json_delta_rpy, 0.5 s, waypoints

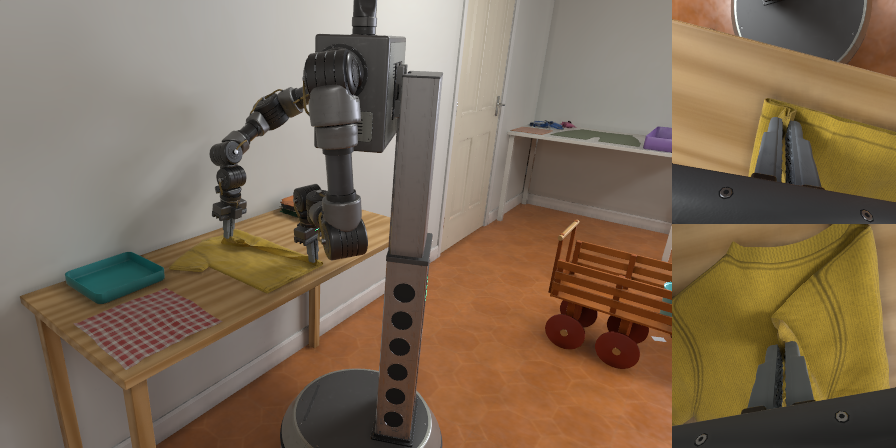R 507 -81 50, 14 -6 -99, -42 -91 -1, 5. L 186 -19 32, -5 -11 -99, 42 90 -12, 6. Base. Camera -201 1343 692, 21 -91 -36, -97 -24 3

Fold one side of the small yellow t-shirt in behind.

{"right": {"position": {"x": -4.0, "y": -7.8, "z": -12.6}, "rotation": {"roll": -0.3, "pitch": 0.6, "yaw": 0.5}, "grip": 0.06}, "left": {"position": {"x": -2.4, "y": -4.8, "z": -1.7}, "rotation": {"roll": -1.0, "pitch": 0.3, "yaw": -0.3}, "grip": 0.07}}
